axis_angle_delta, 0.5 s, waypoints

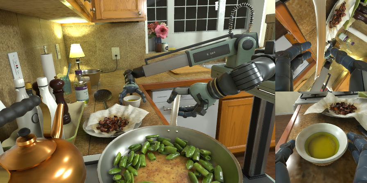R 684 -135 23, 6 93 -37, 100 -7 0, 106, tips 0 -62 147, 12 61 147, -12 61 148. L 568 199 114, 51 -67 -54, 67 -8 74, 40, tips 0 29 145, 12 -28 147, -12 -28 147. Camera 794 775 370, -15 -94 -31, -98 17 -5

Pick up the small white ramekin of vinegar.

right position: 0.0 0.0 0.0; rotation: -0.81 -0.58 0.13 0.9; gripper: 8.1; thumb: 0.0 1.4 -0.1; index: 0.0 -1.4 -0.1; middle: 0.0 -1.4 -0.1
left position: 0.0 0.0 0.0; rotation: 0.62 -0.70 -0.35 0.5; gripper: 2.5; thumb: 0.0 -0.8 0.0; index: 0.0 0.9 0.0; middle: 0.0 0.9 0.0
